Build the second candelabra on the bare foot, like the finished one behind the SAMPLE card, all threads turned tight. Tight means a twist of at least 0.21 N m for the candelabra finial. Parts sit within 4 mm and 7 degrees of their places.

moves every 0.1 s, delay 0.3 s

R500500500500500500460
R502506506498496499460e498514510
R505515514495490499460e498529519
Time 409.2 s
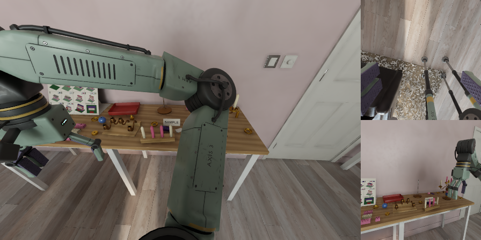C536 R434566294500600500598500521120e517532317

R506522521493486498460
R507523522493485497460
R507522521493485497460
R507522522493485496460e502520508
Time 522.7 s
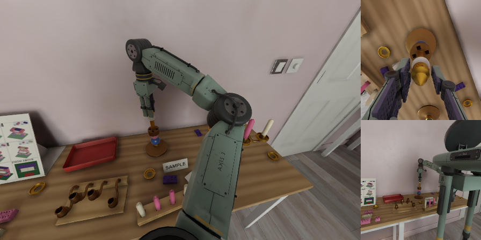C536 R466576369500600500517500599035e533548320

R500500500500447500500e500499499
R500500500500447500500e500500500
R500499500500447500500e500499499
R499500500500448500500e500498499
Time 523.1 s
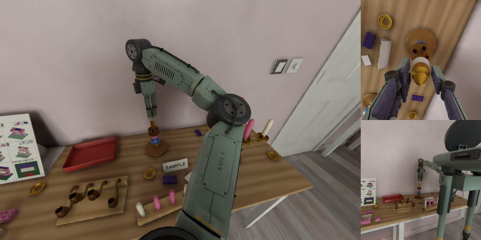C536 R465576369500600500443500582035e533549320

R500500500501447500500e500504502
R500500500500448500500e501501500
R500500500500447500500e501498499
R500500500500448500500e500502501
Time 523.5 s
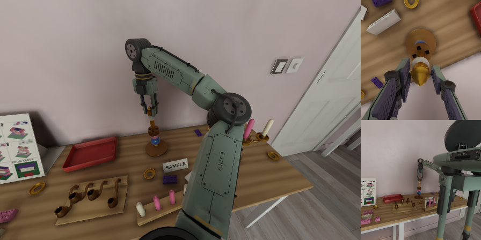C536 R465575369500600500400500509035e533549320

R500500500500451500500
R500501500500468500500
R500500500500488500500
hold
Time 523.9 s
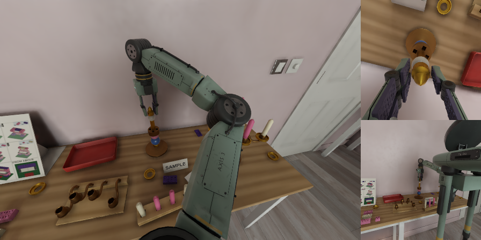C536 R465576369500600500422500438035e533551321

R500500500500500500487
hold
hold
hold
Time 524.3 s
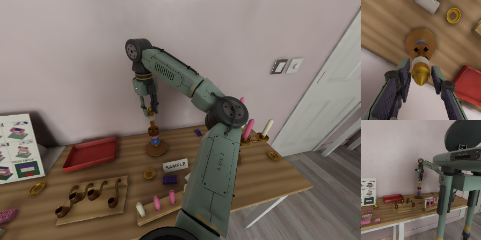C536 R465576369500600500429500429035e532552322

hold
hold
R500500500500504500500e501496498
R500500501500522500500e501492496
R500500501500542500500
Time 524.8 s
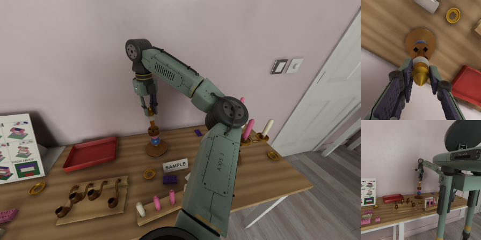C536 R465576369500600500429500430026e533552322

R500500501500552500500e501488494
R500500500500554499500
R500500500500554499500e501485492
R500500500500553499500
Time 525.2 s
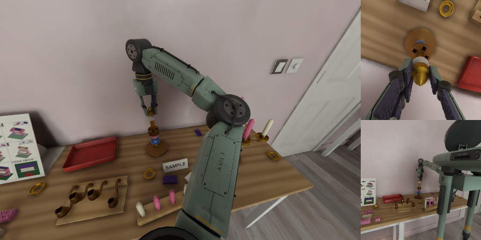C536 R465576369499600500411499455026e533550321

R500500500500554499500e500484491
R500500500500553499500
R500500500500554499500
R500500500500554500500e499496498
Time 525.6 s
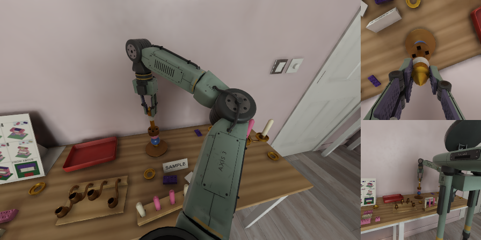C536 R465576369499600500405500531026e533544318

R500500500500554500500
R500500500499554500500e500502501
R500499500499553500500
R500499500499553500500e499502502
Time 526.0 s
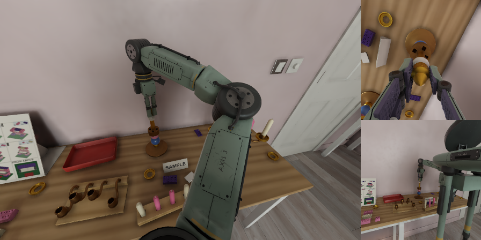C536 R465576369500600501464499593026e533539315

R500499500500553500500
R500499500500553500500e500503502
R500499500500553501500
R500499500499553501500e500501500
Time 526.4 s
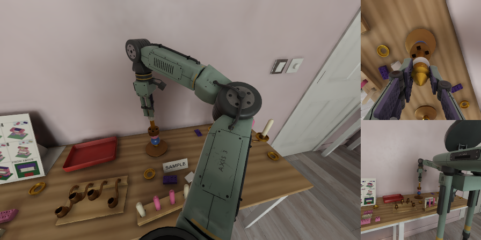C536 R465576369500600500532500595026e533540315

R500499500499554501500
R500499500500554500500e500498499
R500499500500554500500e501502501
R500499500500554501500
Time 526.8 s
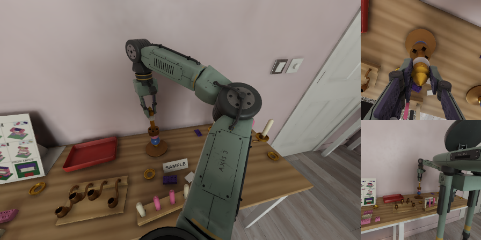C536 R465576369500600500589500545026e533540315

R499499500500554501500e501503501
R499499500500554501500
R500499500500553500500e501501500
R500499500501554500500
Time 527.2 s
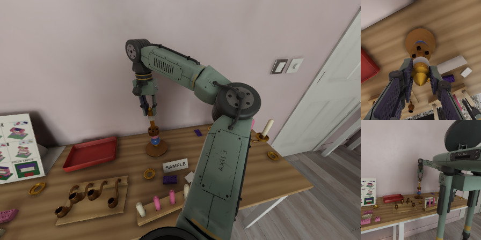C536 R465576369500600500595500469026e533539315

R500499501501553500500e501503501
R500499501501553500500
R500499501500553500500
R500499500501550500500
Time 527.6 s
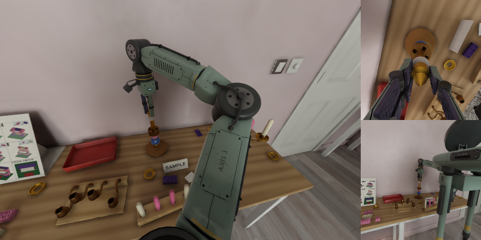C536 R465576369500600500544500410026e533539315

R500499500501532500500
hold
R500499500500502500500
hold
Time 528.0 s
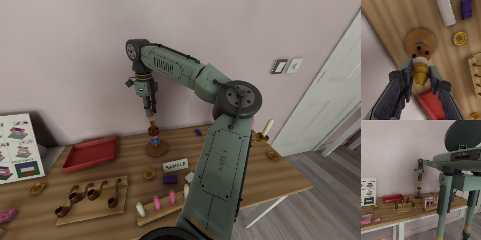C536 R465576369500600500470500405026e533538314

R500499500501500500510
R500499500501500500509
hold
hold
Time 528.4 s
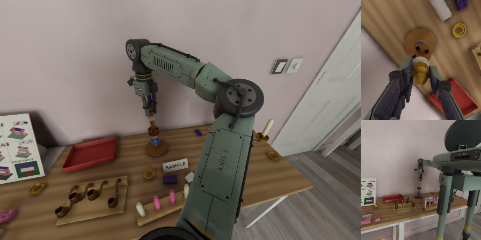C536 R465576369500600500460499408026e533537314

R500501500500496500500
R500501500500478500500e500504503
R500500500500458500500
R500500500500449500500
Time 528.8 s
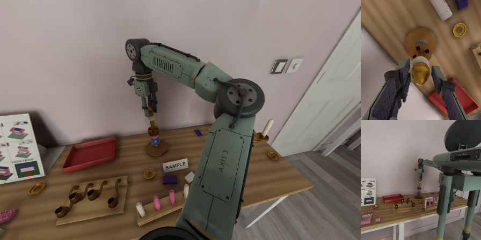C536 R465576369500600500460500408035e533537314

R500500500500447500500e500514508
R500500500500446500500
R500500500500446500500
R501501501500447500500e499512507
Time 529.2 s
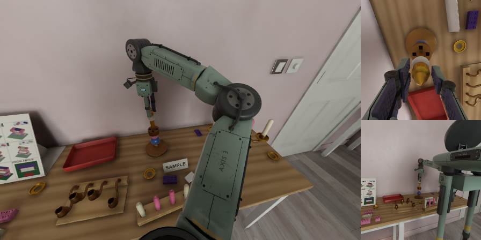C536 R465576369499600500509500400035e534541316

R501501500500447499500
R500500499501447500500e498510506
R500500500500447500500e500500500
R500500501500446500500e499499500
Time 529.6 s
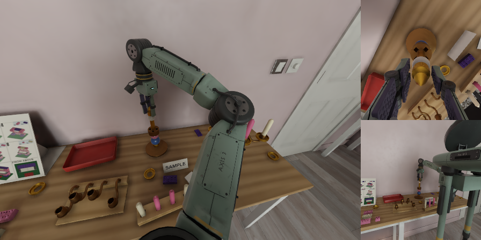C536 R465576369499600500577501437035e533547319

R500499500500447500500e499501501
R500500500500447500500e500498499
R500500500500447500500e499499500
R500500500501446500500e500498499
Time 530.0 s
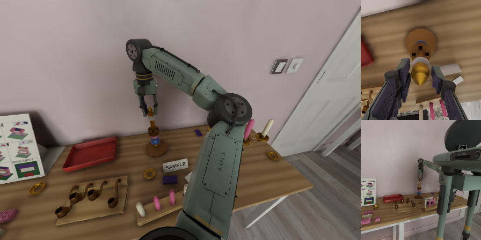C536 R465576369499600500600501510035e533549320

R500500501501446500500e500498499
R501500500500446500500
R500500500500447500500e499501501
R499501501500447500500e500496498
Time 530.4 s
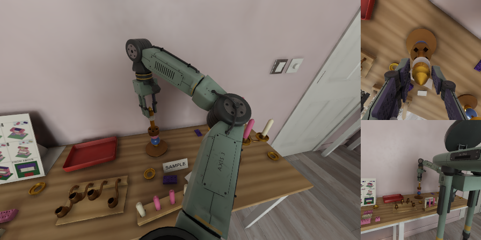C536 R465576369500600500564500577035e533549320

R500499500500446500500
R500500500500446500500e500498499
R500501500500447500500e501497498
R500499500501446500500e501498499
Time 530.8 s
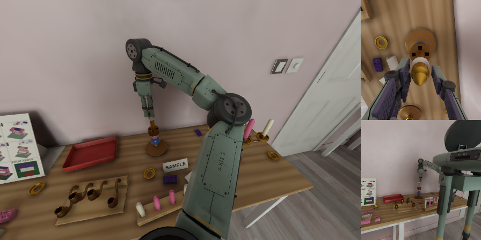C536 R465576369500600500481500598035e533549321

R499500500501447500500e501498499
R500500500500447500500e500502501
R500500500500446500500e499504502
R500500500500447500500e500498499
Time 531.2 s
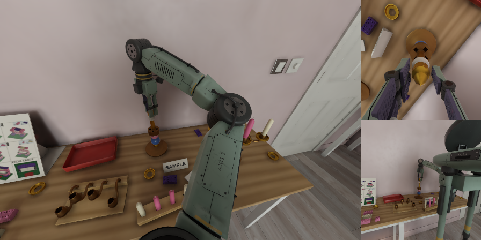C536 R465576369500600500422500563035e533549320

R500500500500446500500e500500500
R500500499500447500500
R500501500500450500500e499510505
R500501500500468500500
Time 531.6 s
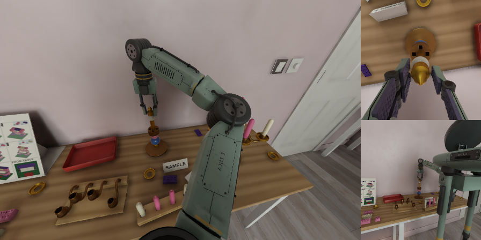C536 R465576369500600500401500489035e533549320

R500499499500489500500
hold
R500500500500500500487
hold
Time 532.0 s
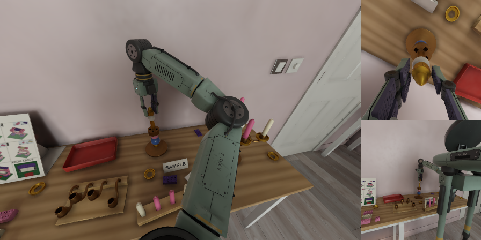C536 R465576369500600500428500431035e533552321

hold
hold
hold
hold
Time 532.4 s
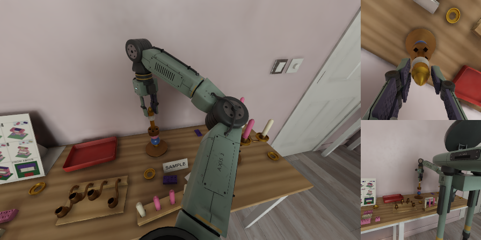C536 R465576369500600500429500430032e533552321

R499500501500504500500
R499500501500522500500
R499500501500541500500e501491495
R500500501500551500500
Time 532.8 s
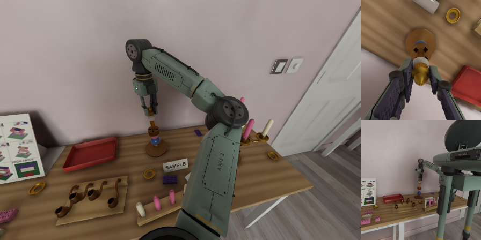C536 R465576369500600500429500430026e533552322

R500500501500554500500e502487493
R500500501501555500500
R500500501501554500500e501485492
R500500501500555500500
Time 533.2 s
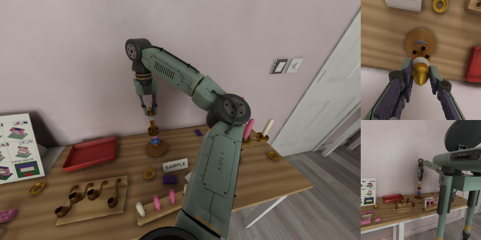C536 R465575369500600500404500471026e533549320

R500500501500554500500e499484492
R500500501500553500500
R501500501500554500500e500494497
R501500501500555500500
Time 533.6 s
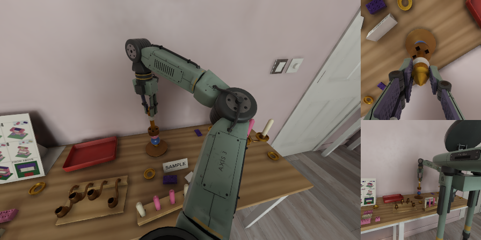C536 R465575369500600500413500549026e533543317

R501500500500555500500e500500500
R501500500500554500500
R501500500500554500500e499498500
R501500500499553500500e500502502
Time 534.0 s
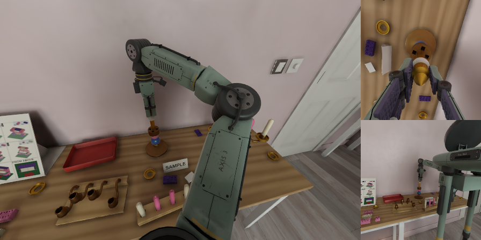C536 R465576369500600500473500596026e533540315

R501500500499554500500
R500500500499554500500e500503502
R500500500500554500500
R500500499500553500500e500502501
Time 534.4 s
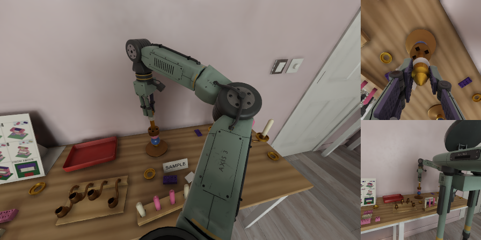C536 R465576369500600500549500587026e534540315

R500500499500554500500
R500500499499553500500e500500500
R500500499499554500500
R500500500499553500500e500502501
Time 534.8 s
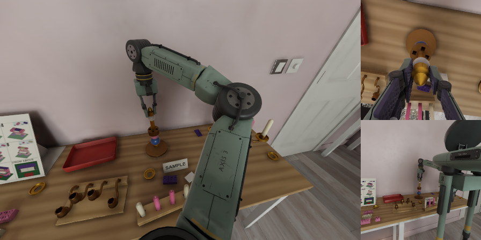C536 R465576369500600500596500526026e534540315

R500500500500554500500e500504502
R499500500500553500500
R499500500500554500500e500500500
R499500500500553500500
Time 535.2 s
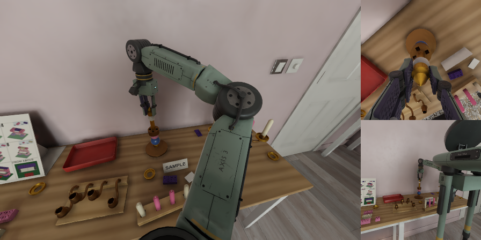C536 R465576369500600500587500450026e533540315

R499500500500553500500
R499500500500553500500e500496497
R499500500500550500500
R499500500500532500500
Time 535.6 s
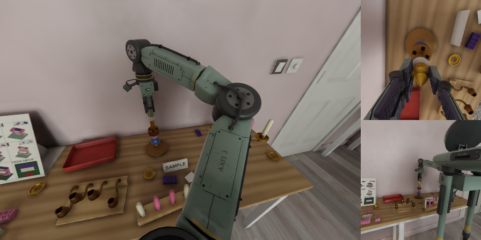C536 R465576369500600500517500401026e533538314

hold
R499500501501502500500
hold
hold
